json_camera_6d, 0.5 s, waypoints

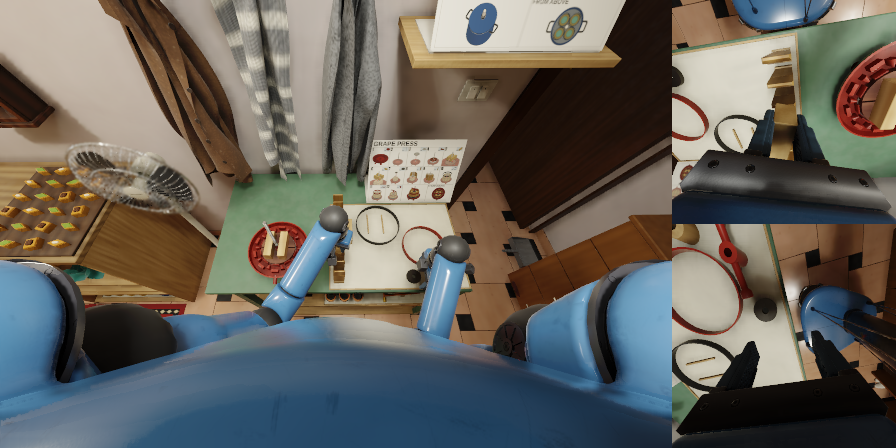R 300 175 772, 0 49 87, -6 87 -49, 74. L 7 79 793, 5 41 91, -95 -26 17, 29. Base. Head 0 61. Camera 936, 0 -49 -87
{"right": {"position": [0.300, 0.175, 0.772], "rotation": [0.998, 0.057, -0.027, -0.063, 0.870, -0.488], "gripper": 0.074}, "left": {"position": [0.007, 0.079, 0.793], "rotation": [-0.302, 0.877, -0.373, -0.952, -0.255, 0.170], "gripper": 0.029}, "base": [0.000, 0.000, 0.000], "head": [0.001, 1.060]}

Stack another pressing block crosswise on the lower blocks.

{"right": {"position": [0.300, 0.175, 0.772], "rotation": [0.998, 0.057, -0.028, -0.063, 0.870, -0.489], "gripper": 0.074}, "left": {"position": [-0.104, 0.041, 0.835], "rotation": [0.641, 0.700, -0.315, -0.766, 0.554, -0.326], "gripper": 0.017}, "base": [0.000, 0.000, 0.000], "head": [0.000, 1.060]}
